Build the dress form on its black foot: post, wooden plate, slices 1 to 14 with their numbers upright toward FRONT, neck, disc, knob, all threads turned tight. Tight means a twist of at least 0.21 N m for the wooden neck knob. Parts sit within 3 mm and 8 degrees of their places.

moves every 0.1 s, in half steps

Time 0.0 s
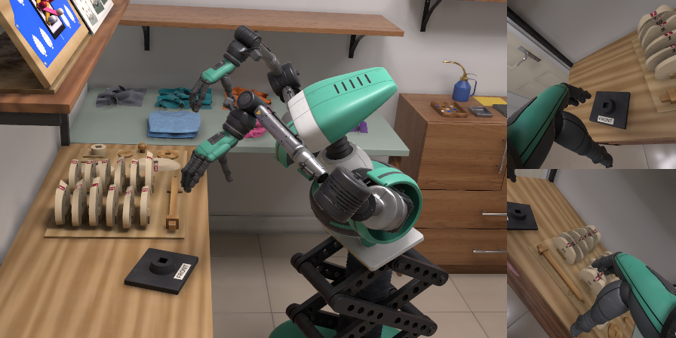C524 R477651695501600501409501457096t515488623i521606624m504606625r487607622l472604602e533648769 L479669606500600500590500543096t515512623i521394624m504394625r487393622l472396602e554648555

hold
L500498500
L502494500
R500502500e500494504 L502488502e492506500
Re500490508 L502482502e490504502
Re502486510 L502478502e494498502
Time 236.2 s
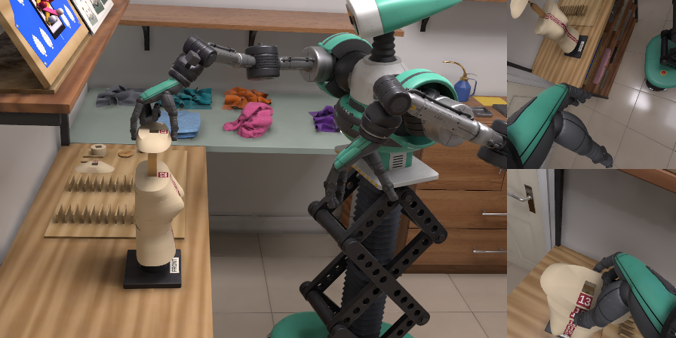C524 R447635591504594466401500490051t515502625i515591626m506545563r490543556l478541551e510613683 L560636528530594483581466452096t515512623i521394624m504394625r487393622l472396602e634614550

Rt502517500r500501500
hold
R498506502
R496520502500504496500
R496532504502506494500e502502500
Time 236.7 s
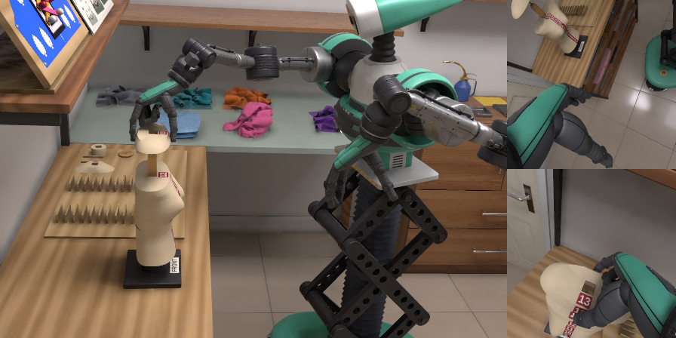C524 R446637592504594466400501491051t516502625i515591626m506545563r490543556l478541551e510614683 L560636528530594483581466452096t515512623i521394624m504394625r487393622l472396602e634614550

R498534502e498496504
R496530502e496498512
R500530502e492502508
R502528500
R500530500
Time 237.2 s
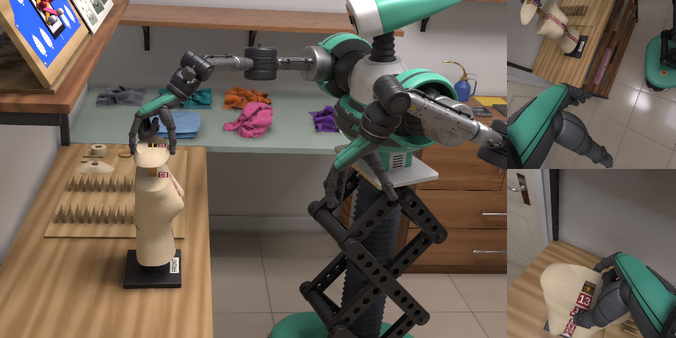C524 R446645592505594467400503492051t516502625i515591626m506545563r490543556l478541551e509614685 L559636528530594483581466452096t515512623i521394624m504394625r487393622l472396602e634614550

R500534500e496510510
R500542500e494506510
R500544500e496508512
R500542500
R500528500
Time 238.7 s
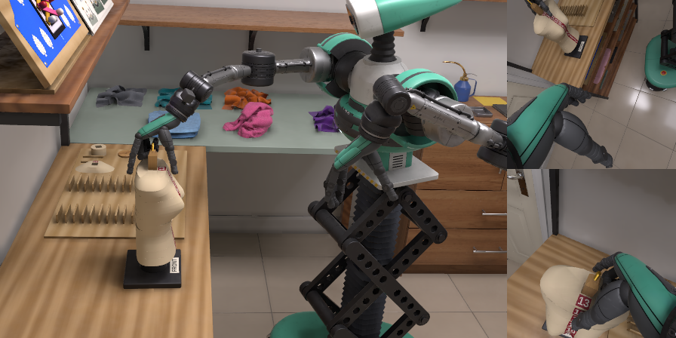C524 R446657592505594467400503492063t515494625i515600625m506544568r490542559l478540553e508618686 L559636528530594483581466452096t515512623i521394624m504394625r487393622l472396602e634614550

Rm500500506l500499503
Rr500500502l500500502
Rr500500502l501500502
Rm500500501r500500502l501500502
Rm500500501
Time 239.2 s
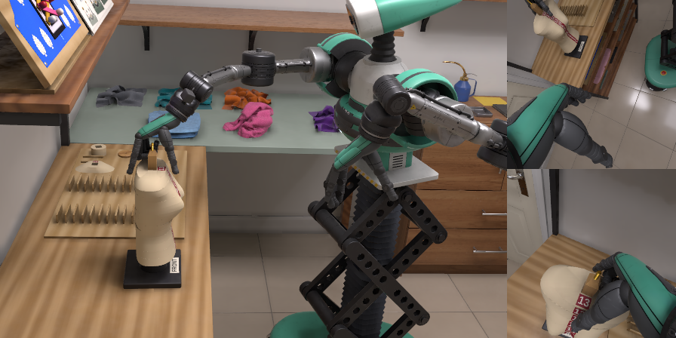C524 R446657592505594467400503492064t515493624i515599626m506543574r490541564l479539558e508618686 L559636528530594483581466452096t515512623i521394624m504394625r487393622l472396602e634614550

Rr500500502l500500502
hold
R500496500r500499501
R500478500r500499501
R502454500500498502500
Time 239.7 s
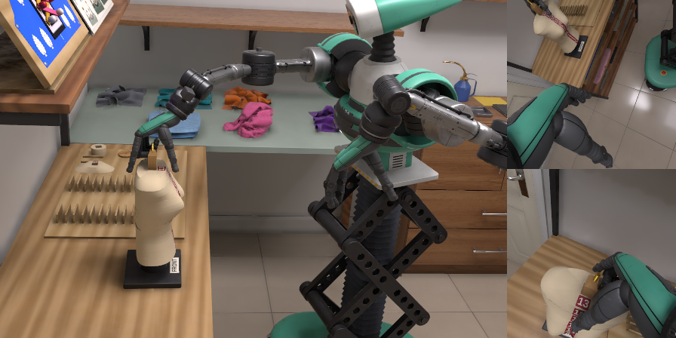C524 R446655592505594467400503492064t515493624i515599626m506543574r490540566l479539560e508617686 L559636528530594483581466452096t515512623i521394624m504394625r487393622l472396602e634614550

R504428500498496502500
R504414504498494502500
R504412524500490504500e490454528
R507426546504484504500e479456556
R509452578506476504500
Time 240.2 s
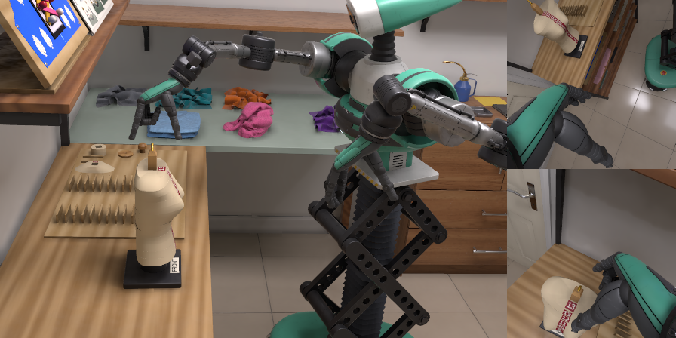C524 R447636598505595468401500484064t515493624i515599626m506543574r490540566l479539560e506608692 L560636528530594483581466452096t515512623i521394624m504394625r487393622l472396602e634614550

R511480602506470502500
R510498614508468500500
R512506616508466500500
R514508614508466500500
R514508614508466500500e497516612
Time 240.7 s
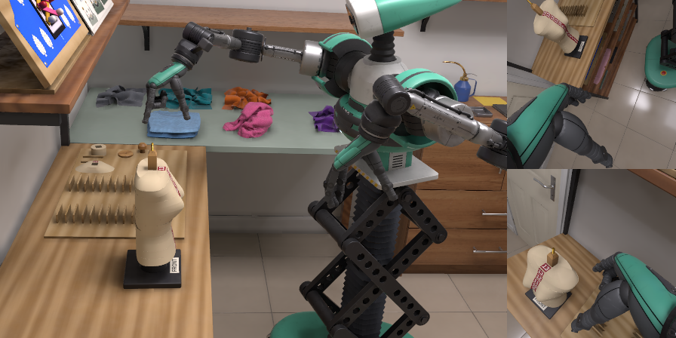C524 R451635625511596476410500457064t515493624i515599626m506543574r490540566l479539560e499611721 L559636528530594483581466452096t515512623i521394624m504394625r487393622l472396602e634614550

R514508614510466500500
R512508614510466500500
R512510614510466500500
R512508614508466502500
R513508612508466500500
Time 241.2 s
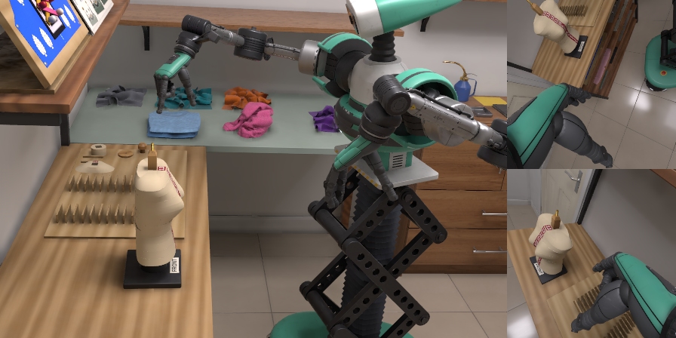C524 R454637654515598487425503434064t515493624i515599626m506543574r490540566l479539560e502615746 L559636528530594483581466452096t515512623i521394624m504394625r487393622l472396602e634614550

R513508606508468500500e527508570
R509506584506474500500
R507506560506482500500
R502504532
hold
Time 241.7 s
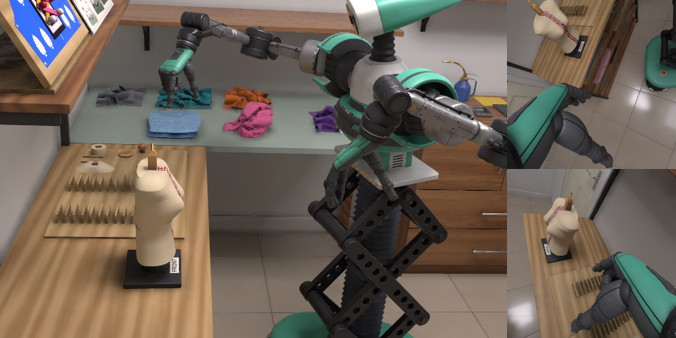C524 R456639670517598494437506423064t515493624i515599626m506543574r490540566l479539560e507617758 L560636528530594483581466452096t515512623i521394624m504394625r487393622l472396602e634614550

hold
hold
hold
B499498502
B498490509
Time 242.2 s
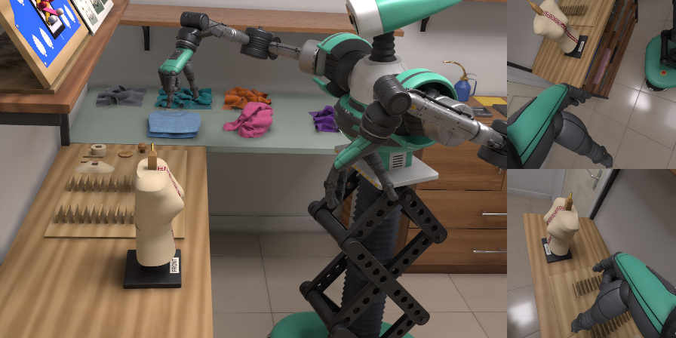C524 R456639670517598494437506422064t515493624i515599626m506543574r490540566l479539560e507617758 L560636528530594483581466453096t515512623i521394624m504394625r487393622l472396602e634614550

B497479520
B496468530
B494459539
B493452545
B493447550
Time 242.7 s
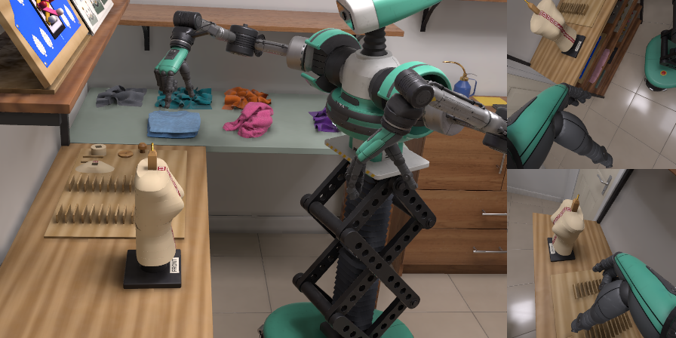C524 R453639671518598496447506415064t515493624i515599626m506543574r490540566l479539560e495617764 L574636543531594487586466463096t515512623i521394624m504394625r487393622l472396602e644614571

B493445552
B493445552
B493449548
B494454543
B495462535
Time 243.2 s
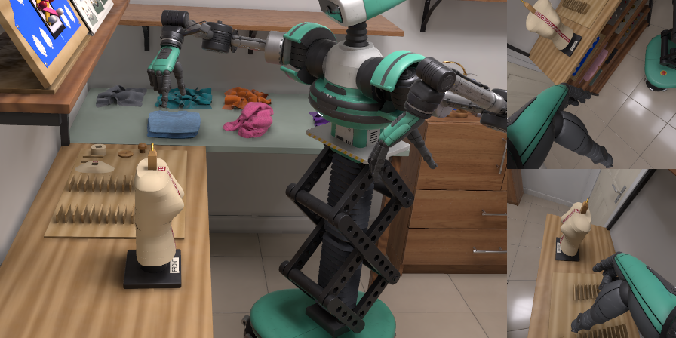C524 R449639672518598499462506408064t515493624i515599626m506543574r490540566l479539560e475617770 L589635566533594492591466478096t515512623i521394624m504394625r487393622l472396602e654614605

B496472527
B497484516
hold
B500499501
B500499501
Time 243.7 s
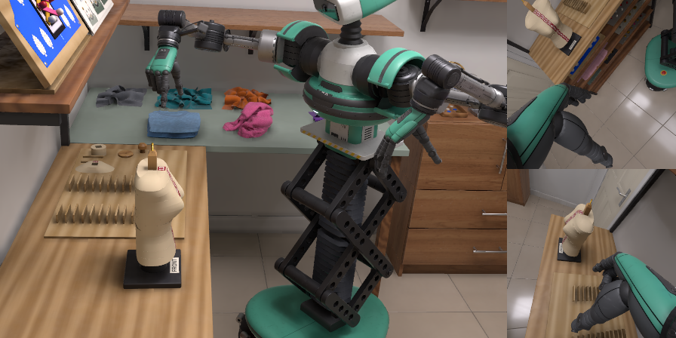C524 R449639672518598500465506406064t515493624i515599626m506544574r490540566l479539560e468617772 L593636571533594493592466481096t515512623i521394624m504394625r487393622l472396602e656614616

B499497503
B499496503
B499495504
B499494505
B499493506
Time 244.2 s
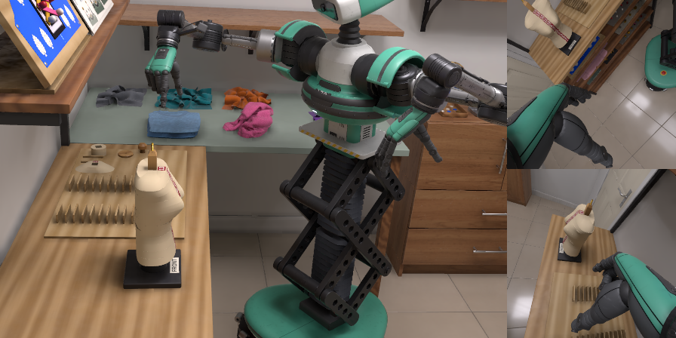C524 R448639672518598500467506406064t515493624i515599626m506543574r490540566l479539560e467617772 L593636574534594494592466483096t515512623i521394624m504394625r487393622l472396602e656614619

B499493507
B499492508
B498492509
B498491508
B498490509
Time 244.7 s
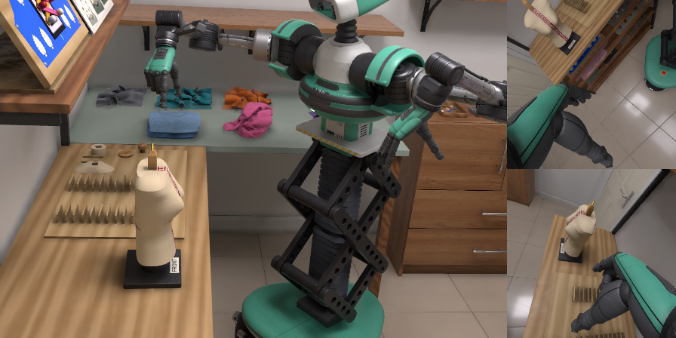C524 R448639672518598500469506405064t515493624i515599626m506543574r490540566l479539560e464617772 L595636578534594495593466485096t515512623i521394624m504394625r487393622l472396602e657614624

B499489510
B499489511
B498489510
B498489510
B498488511
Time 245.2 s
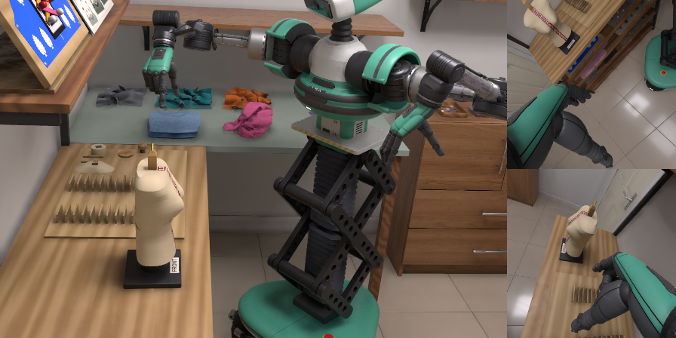C524 R447639672518598501473506404064t515493624i515599626m506543574r490540566l479539560e459617773 L598636583534594496593466488096t515512623i521394624m504394625r487393622l472396602e658614632

B498488512
B498488511
B498489511
B498489510
B498489511
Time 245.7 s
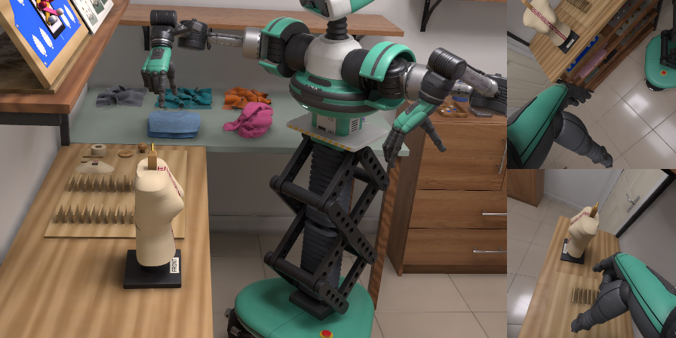C524 R446639672518598502477506403064t515493624i515599626m506543574r490540566l479539560e454617773 L600636589534594497594466492096t515512623i521394624m504394625r487393622l472396602e658614640

B498489510
B498490510
B498491509
B499491508
B499491508
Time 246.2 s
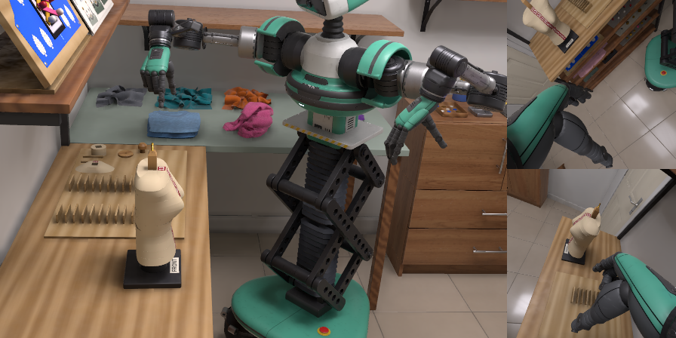C524 R445639672518598502480506402064t515493624i515599626m506543574r490540566l479539560e450617773 L602636594534594498594466495096t515512623i521394624m504394625r487393622l472396602e658614647

B499492507
B499494507
B499494505
B499495505
B499496504
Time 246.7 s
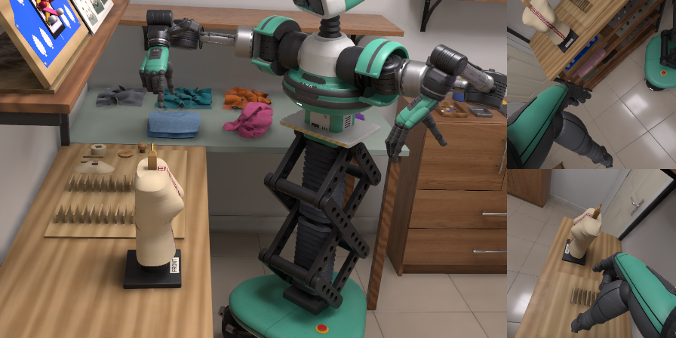C524 R444639672518598503482506402064t515493624i515599626m506543574r490540566l479539560e447617774 L603636597534594499594466497096t515512623i521394624m504394625r487393622l472396602e658614652

B499497503
hold
hold
hold
hold
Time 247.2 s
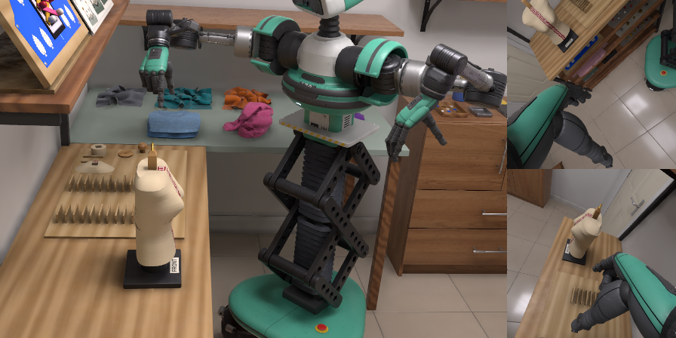C524 R444639672518598503482506402064t515493624i515599626m506543574r490540566l479539560e447617774 L603636598534594499594466497096t515512623i521394624m504394625r487393622l472396602e658614653

hold
hold
hold
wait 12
R492504510500508500500t500503500i500499500
R482510520498518500500t500509500i500493500
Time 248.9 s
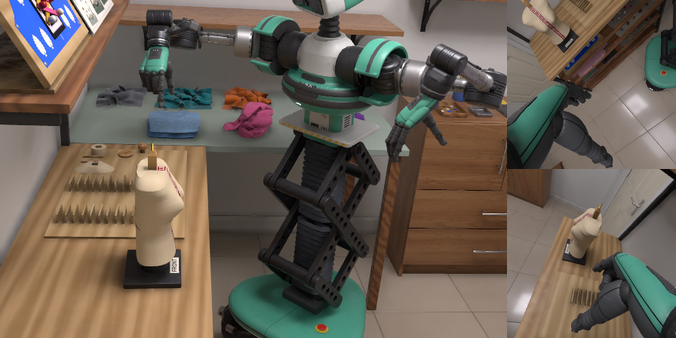C524 R444639672518598503480506402063t515493625i515598626m506543574r490540566l479539560e447617774 L603636598534594499594466497096t515512623i521394624m504394625r487393622l472396602e658614653

R470518532498530500500t500511500i500492500
R465524538498536500500t500510500i500494499
R461526545498540500500t500510500i500493499
R461526545496542500500t500511500i500491500
R461526545496542500500t500510500i500490500
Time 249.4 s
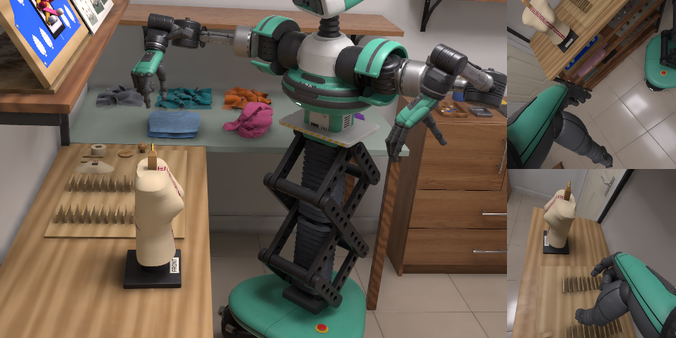C524 R435644681517598495452504412040t515510625i515585626m506543574r490540566l479539560e448619787 L603636598534594499594466497096t515512623i521394624m504394625r487393622l472396602e658614653

R461528545498542500500t500509500i500489500
R461528545498542502500t500509500i500489500
R461526545498542502500t500509500i500487500
R461526545498542500500t500509500i500493500
R461526543498542500500t500504500i500493500
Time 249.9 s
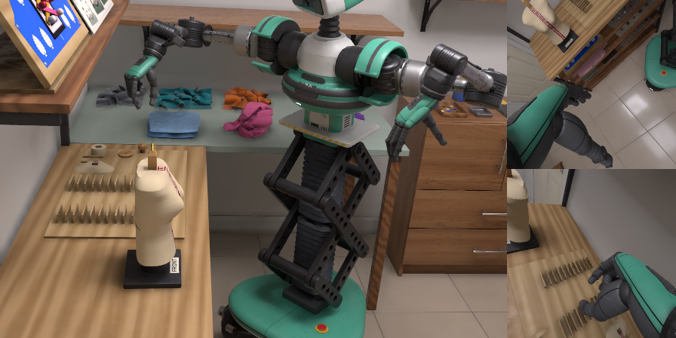C524 R426651692513598487424502435017t515524625i515568626m506543574r490540566l479539560e451620797 L603636598534594499594466497096t515512623i521394624m504394625r487393622l472396602e658614653

R461526543498542500500t500504500
R463526543498542502500t500503499i500494499
R461526543498542502500i500499499
R463526543498542502500t500502500
R461526543498542502500
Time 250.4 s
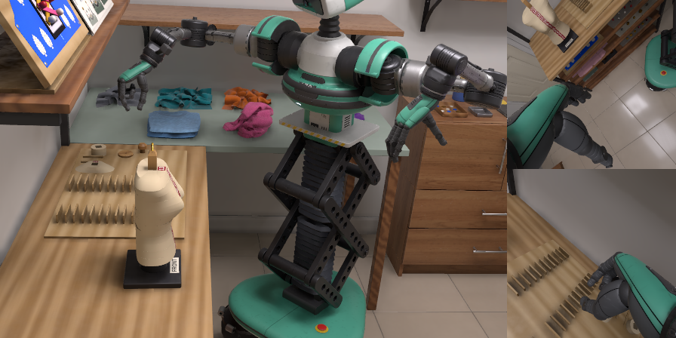C524 R416658703506598481406500467010t515528624i515564625m506544574r490540566l479539560e453621804 L603636598534594499594466497096t515512623i521394624m504394625r487393622l472396602e658614653

R461526543498542502500
R463526541498542502500
R463526541500542502500
R463526541500542504500
R461526541500542504500
